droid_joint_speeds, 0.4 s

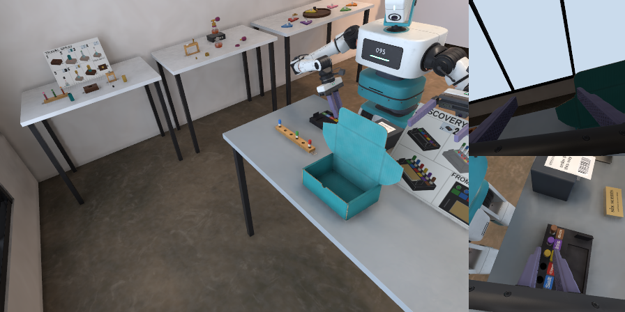R joints 50 42 -55 133 -100 88 -17, 308 -57 51, -5 44 -90, 99 11 0, 26. L joints -7 52 49 131 -120 67 4, 481 472 308, 97 3 -23, 0 -99 -12, 128. Torso joints 342. Base. Camera 1302 870 875, -31 -72 -61, -86 49 -14

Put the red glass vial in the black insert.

[0.21, -0.01, 0.15, -0.06, 0.28, 0.14, 0.03, 0.80, 0.00, 0.00, 0.00, 0.00, 0.00, 0.00, 0.00, 0.00, 0.000, 0.000, 0.000, 0.000]
